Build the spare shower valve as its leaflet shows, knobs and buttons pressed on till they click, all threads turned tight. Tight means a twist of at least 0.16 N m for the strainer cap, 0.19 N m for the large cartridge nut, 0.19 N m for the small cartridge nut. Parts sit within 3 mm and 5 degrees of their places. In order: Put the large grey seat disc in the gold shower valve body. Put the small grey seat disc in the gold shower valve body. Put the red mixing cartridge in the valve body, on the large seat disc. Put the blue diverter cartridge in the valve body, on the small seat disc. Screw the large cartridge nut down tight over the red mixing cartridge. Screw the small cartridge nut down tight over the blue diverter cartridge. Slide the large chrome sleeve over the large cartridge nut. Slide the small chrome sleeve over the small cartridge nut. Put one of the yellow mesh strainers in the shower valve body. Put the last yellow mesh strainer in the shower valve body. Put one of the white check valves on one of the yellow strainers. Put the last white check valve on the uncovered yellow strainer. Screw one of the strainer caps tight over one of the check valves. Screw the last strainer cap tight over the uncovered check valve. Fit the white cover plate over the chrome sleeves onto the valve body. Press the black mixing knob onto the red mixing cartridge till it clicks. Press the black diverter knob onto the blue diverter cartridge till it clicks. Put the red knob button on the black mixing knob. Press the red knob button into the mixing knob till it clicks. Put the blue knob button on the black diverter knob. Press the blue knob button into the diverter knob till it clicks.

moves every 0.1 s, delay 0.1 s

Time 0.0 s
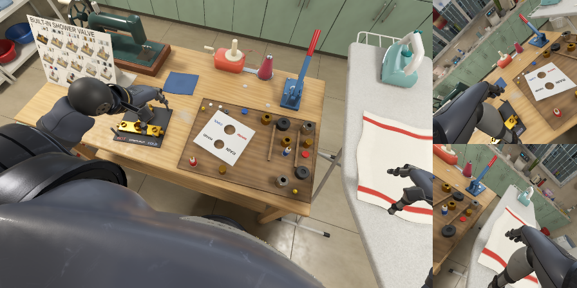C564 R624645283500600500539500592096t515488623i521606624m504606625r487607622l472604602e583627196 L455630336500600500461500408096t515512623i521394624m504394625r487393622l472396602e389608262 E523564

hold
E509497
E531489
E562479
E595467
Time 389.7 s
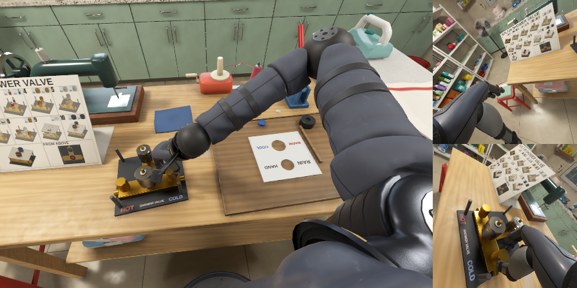C550 R465634333500600500422500563021t514527624i523562625m505563625r490540562l479540556e553553348 L370575227500600500565500424096t515512623i521394624m504394625r487393622l472396602e395584154 E470550

R500500501501547500500e458513499
R500500500501547499500m501484492r500501497l500500498e454508496
R500500500500547499500e457507494
R500500500500547499500
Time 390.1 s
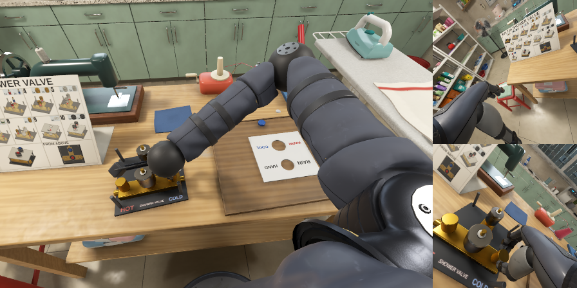C550 R465634334499600500473500596021t514526624i524561625m505563625r490540559l479540554e536559347 L370575227500600500565500424096t515512623i521394624m504394625r487393622l472396602e395584154 E470550

R500500500500547499500r500501498l500501499e464507491
R500500500499547499500e464489490
R499500500499547499500e468487490
R499500499500534499500t507534486m498482491r499501499l500501499
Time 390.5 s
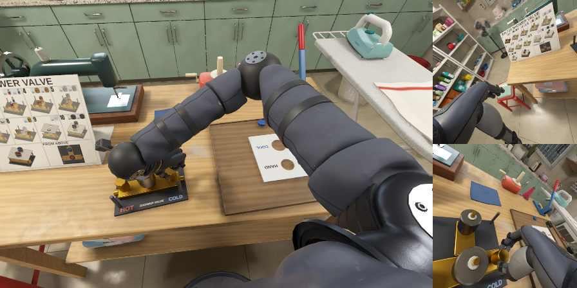C550 R465634334499600500542500591021t512527624i524561625m507564625r490541557l479541552e521560344 L370575227500600500565500424096t515512623i521394624m504394625r487393622l472396602e395584154 E470550

hold
R499499499499503500500
hold
Rt508531489i497484494m498483493r500501500
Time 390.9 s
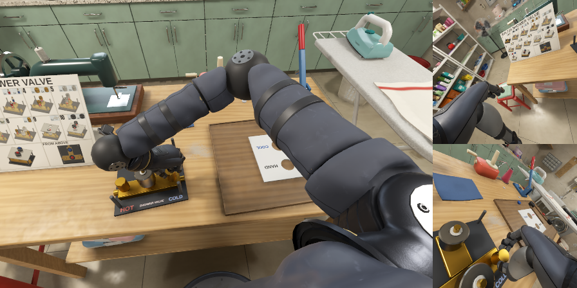C550 R465633334500600501574500567021t512527624i524562625m507564625r490542556l478542551e516560342 L370575227500600500565500424096t515512623i521394624m504394625r487393622l472396602e394584154 E470550

R499499499499495500500t503514496i499493497m499492497
R499498499499490500500t499500500i500500499m501500500r500499500
R499498500500483500500t498498500i500501500m501502500r500499500
R499499500500476500500t498497500i500502500m501503500
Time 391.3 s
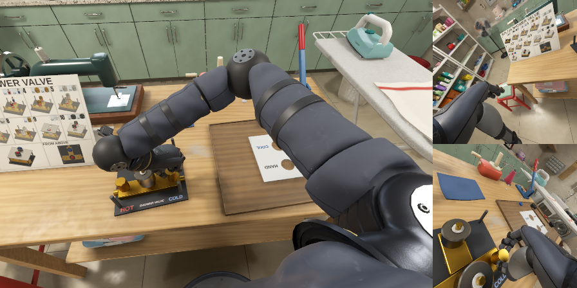C550 R466633334500600500569500572023t514526624i524563625m506565626r490543556l478542551e517559342 L370575227500600500565500424096t515512623i521394624m504394625r487393622l472396602e394584154 E470550

R500499499500467500500t499496499i500503500m500503499e514486505
R500500500500458500500t501496500i500506500m500504499r500499502l500499501
R500500500500454500500t502499500r500499506l501498505e525480507
R501500500499453500500m500501500r500499505l500499504
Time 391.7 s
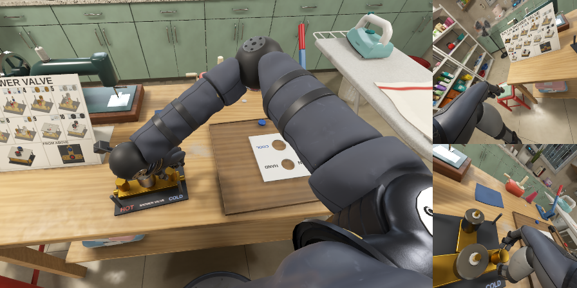C550 R465633334500600500536500593030t512523624i524566625m507569625r490542556l478542551e523554344 L370575227500600500565500424096t515512623i521394624m504394625r487393622l472396602e394583154 E470550

R501500500499453500500t502501501i499501500l500499503e536483506
R501501499500454500500t501501501r500500502l500500502
R500500499500454501500r500500502e540487503
R500500500499453501500r500500502l501500502e544492502
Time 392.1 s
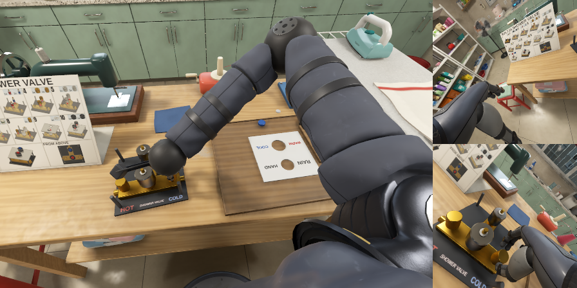C550 R465633333501600500458500591033t515522624i524570625m507571625r490541562l478540556e537547347 L370575227500600500565500424096t515512623i521394624m504394625r487393622l472396602e394584154 E470550

R501500500499453500500r500500502e540496500
R501500501500453500500r500500502l500500502
R501500500499455501500r500500502e508472494
R500500500499457501500l500500501
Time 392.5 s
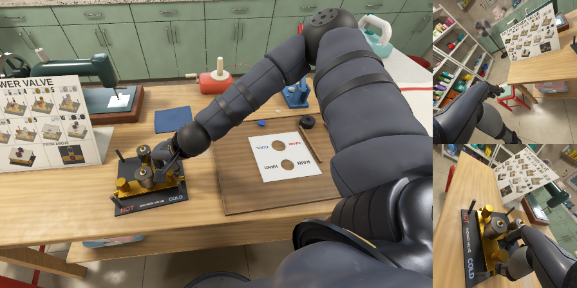C550 R465634333501600501409501541033t515523625i523570625m507571625r490541564l478540558e551543347 L370575227500600500565500424096t515512623i521394624m504394625r487393622l472396602e394584153 E470550

R499498501499467501500e472458488
R499497503500484501500
Rl501499501
hold
